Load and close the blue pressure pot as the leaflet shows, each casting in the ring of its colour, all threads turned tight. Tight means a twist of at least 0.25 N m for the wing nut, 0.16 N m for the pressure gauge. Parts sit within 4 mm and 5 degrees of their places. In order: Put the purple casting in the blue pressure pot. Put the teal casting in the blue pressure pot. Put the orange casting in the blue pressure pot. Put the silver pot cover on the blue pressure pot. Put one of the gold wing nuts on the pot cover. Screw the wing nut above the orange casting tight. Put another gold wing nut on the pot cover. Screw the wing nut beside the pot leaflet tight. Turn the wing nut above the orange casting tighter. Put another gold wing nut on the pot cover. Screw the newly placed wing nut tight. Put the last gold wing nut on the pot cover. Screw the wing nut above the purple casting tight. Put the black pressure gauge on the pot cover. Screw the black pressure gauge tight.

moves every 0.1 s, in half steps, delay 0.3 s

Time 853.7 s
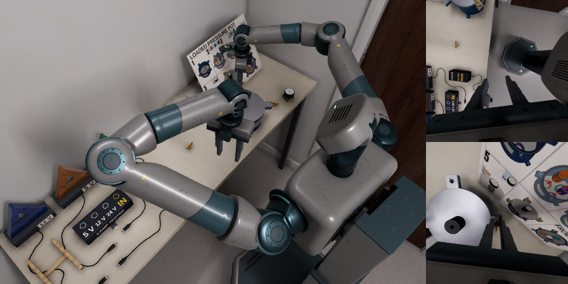C554 R529773535500600500511500599017e609690508 L511720397500600500592500460050e443652346

hold
hold
R502498498502500500533
hold
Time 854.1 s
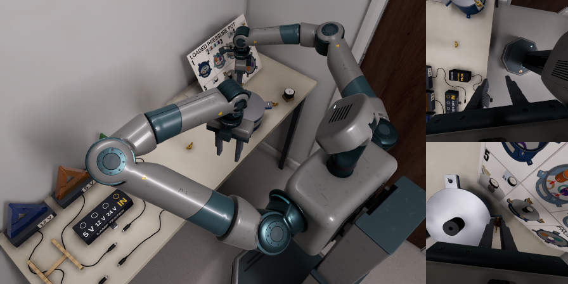C554 R529774535500600500511500599017e609690508 L511720397500600500592500460050e443652346

hold
hold
R512498490
R532500477
R542502462
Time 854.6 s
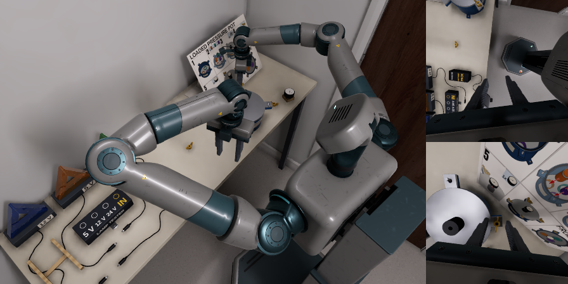C554 R529774535500600500511500599050e609690508 L511720397500600500592500460050e443652346

R540502449
R523500443
R501498441
R467498452498500500500
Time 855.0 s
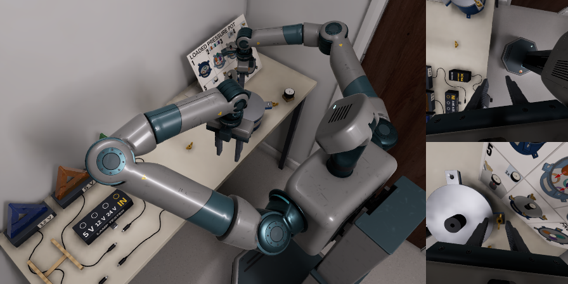C554 R534775532500600501511499599050e615689509 L511720397500600500592500460050e443652346

R426498470
R411498497
R426496523
R457498542
